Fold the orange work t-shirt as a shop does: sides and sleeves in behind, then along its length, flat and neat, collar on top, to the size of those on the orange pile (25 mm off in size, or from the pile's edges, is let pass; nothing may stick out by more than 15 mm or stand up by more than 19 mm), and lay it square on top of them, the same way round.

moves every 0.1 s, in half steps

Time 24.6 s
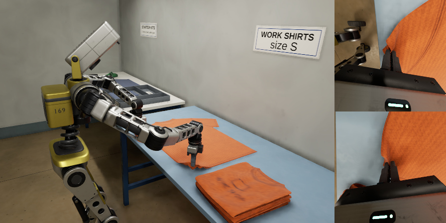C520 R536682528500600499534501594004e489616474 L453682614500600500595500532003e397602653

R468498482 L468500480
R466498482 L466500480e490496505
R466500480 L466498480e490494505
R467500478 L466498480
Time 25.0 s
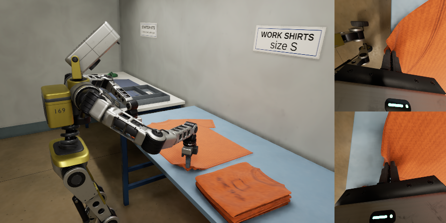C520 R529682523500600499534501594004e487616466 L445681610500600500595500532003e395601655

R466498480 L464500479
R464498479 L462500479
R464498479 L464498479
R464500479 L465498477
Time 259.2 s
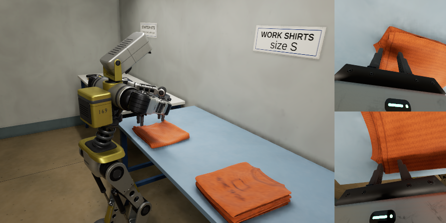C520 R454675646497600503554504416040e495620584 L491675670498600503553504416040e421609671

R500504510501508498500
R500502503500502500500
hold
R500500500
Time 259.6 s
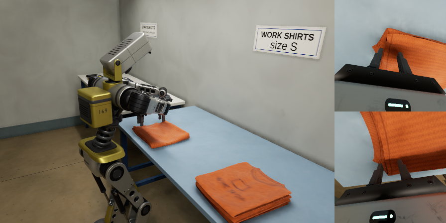C520 R454676648498600504551505414040e494620584 L492675669498600503551504414040e422609670

L500502500
R499504502 L499506502
R499510502502500501500 L499510502
R498514503 L499514502
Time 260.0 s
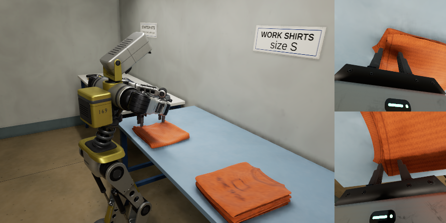C520 R454677648497600505551505414040e493621584 L492677670498600503551504414040e422610670

R499516504502502501500 L499518502
R499518504 L498520503
R499518504503500502500 L498518503502502501500
R498516503 L500516503
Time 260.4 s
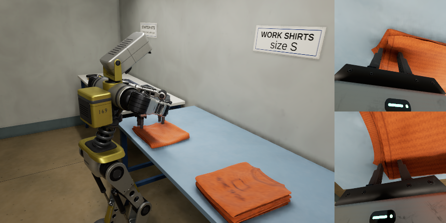C520 R454681649496600506551507414040e493622584 L491681670497600504550505414040e422612670

R499512502 L500512503
R499506502 L499508502
hold
L500500500
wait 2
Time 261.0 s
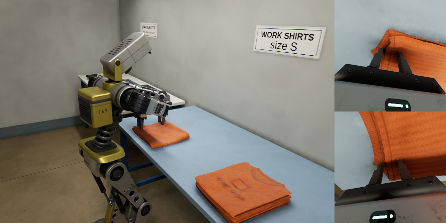C520 R454682649496600506551507414040e492623584 L491682671497600504550505414040e422613670

R500502500 L500502500
R500506500 L500504500
R500508500 L500506500
R499508502 L500506500
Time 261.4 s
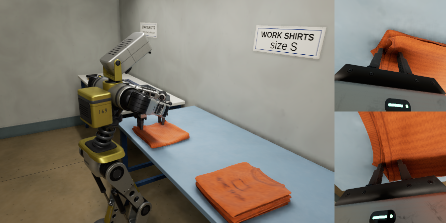C520 R454683649496600506551507414040e492623583 L491683670497600504550505414040e422613669

R499508502 L499506502
L499506502
L499506502
R500506500502500501500 L499506502
hold
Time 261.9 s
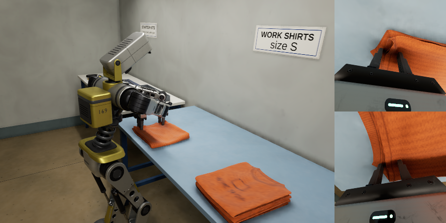C520 R454683649496600506551507414040e492623583 L491683670498600504550504414040e422613669

L499506502
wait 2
R500508500500500500497 L499506502502500501497
R501506498 L500506500
R501506498502500501497 L501506498502500501497
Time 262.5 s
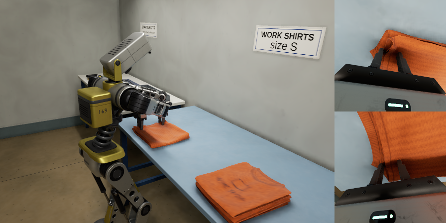C520 R454683649496600506551507414035e492623583 L491683670498600504550505414035e422613669

R502506497 L501506496
R504506495502500501497 L501506496502498501497
R504506495 L502506494
R504506495500502500497 L502506494500500500497
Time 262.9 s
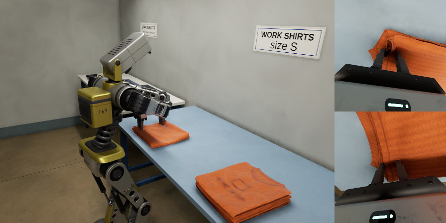C520 R454683648496600507551508414029e493624583 L492683669498600504551505414028e423613669

R505508494 L504506495
R505506494499500502497 L502506497500500500497
R505508494 L502506494
R504508495500500500497 L502506494502500501497
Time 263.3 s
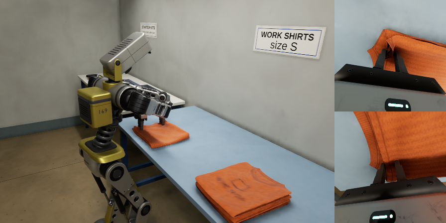C520 R455683647496600507551508414022e495624582 L493683668498600504551505414022e423613669

R505508494 L503506492
R506508495500500500497 L502506494499500502497
R505508494 L502506494
R505508494500500500497 L504506495500502500497
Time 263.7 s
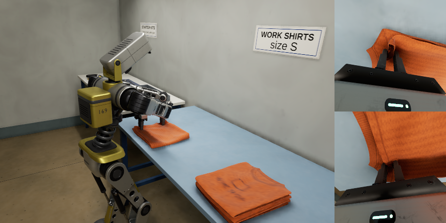C520 R455683646496600507551508414016e496624581 L493683667498600504551505414016e424613668

hold
R504506498500500500497 L500506497500500500497
hold
R503508500500500500497 L500506500499500502497
